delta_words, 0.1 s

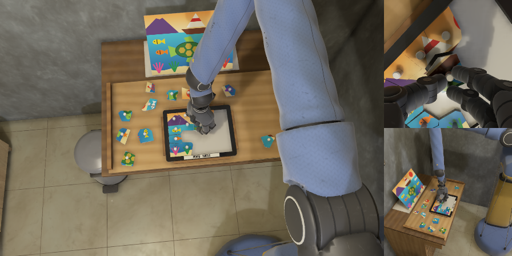R 26 1290 496, -1 100 -1, 75 0 -66, 1, tips 0 -12 177, 15 14 178, -15 9 177. Base. Camera 1348, 0 94 35, 100 0 0

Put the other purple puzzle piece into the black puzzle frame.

R right 1 up 1 tipaway 0 close 1t500503499i500496498m500500500 B500500500
